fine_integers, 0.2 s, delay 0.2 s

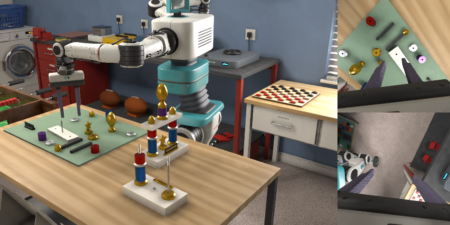R 138 -507 1093, 0 0 -100, 0 -100 0, 128. L 292 542 979, 0 0 -100, 72 69 0, 53. Base. Camera -684 1619 1506, 42 -84 -35, -90 -44 -1
13810,-50652,109297,31413,0,-4,12800,29209,54181,97902,-12287,-28852,-19,5287,0,0,0

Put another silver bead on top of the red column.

13846,-50628,109289,31416,1,-1,12800,35472,46280,96565,-12348,-28906,43,5287,-2,2,-1
